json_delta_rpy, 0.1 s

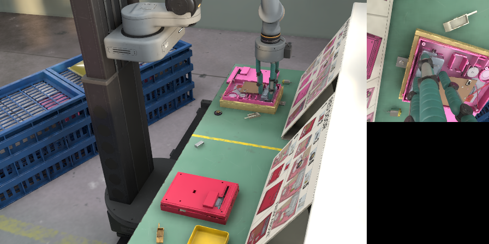R 501 54 806, 0 0 -100, -50 -87 0, 38. Base. Camera 783 -1323 1650, -34 75 -57, 93 36 -7

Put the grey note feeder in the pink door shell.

{"arm": {"rotation": {"roll": -0.1, "pitch": 0.3, "yaw": 0.0}, "grip": 0.25}}
